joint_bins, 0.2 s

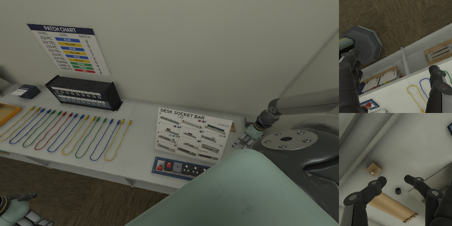R joints 39 97 -94 90 -34 9 -13, 225 -645 104, 2 5 -100, -15 99 5, 33, tips 0 -26 145, 23 103 129, 0 25 147, -23 103 129. L joints 100 71 -124 117 -66 -7 -32, 401 381 211, -1 -1 -100, 96 26 -1, 126, tips 0 76 145, 23 -74 147, 0 -74 147, -23 -74 147. Torso joints 916. Base. Head -30 50. Camera 119 -39 838, 56 -32 -77, -50 -87 0

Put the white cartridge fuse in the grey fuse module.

128 109 131 84 119 148 153 67 128 128 128 128 128 128 128 128 128 128 128 128 128 128 128 128 128 128 128 255 128 128 128 128 128 128 128 128 128 128 128 128 128 128 128 128 128 128
